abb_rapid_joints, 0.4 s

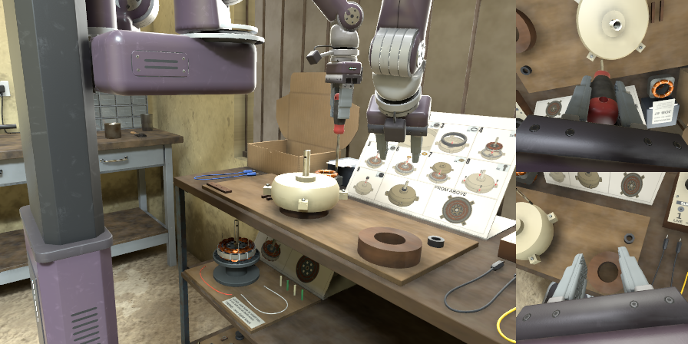R joints 40 34 37 115 120 43 -9, 388 -293 221, 58 28 -76, 45 -89 2, 46. L joints -29 45 23 67 0 46 7, 492 -46 268, 0 1 -100, 36 93 0, 32. Torso joints 889. Base. Camera -242 -705 352, 57 78 -24, 81 -59 1
T_ROB_R: MoveAbsJ [40.2,33.7,37.0,115.2,120.0,43.2,-9.3], vmax, fine, tool0;
T_ROB_R: g_MoveTo 46.0;
T_ROB_L: MoveAbsJ [-28.5,44.6,22.6,66.7,-0.2,46.4,7.4], vmax, fine, tool0;
T_ROB_L: g_MoveTo 31.9;
Set_torso [889.5];
Set_base [0.0,0.0,0.0];

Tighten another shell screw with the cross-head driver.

T_ROB_L: MoveAbsJ [-25.2,41.4,24.5,70.3,-0.4,43.9,54.6], vmax, fine, tool0;
T_ROB_L: g_MoveTo 22.5;
Set_base [0.1,0.1,0.0];
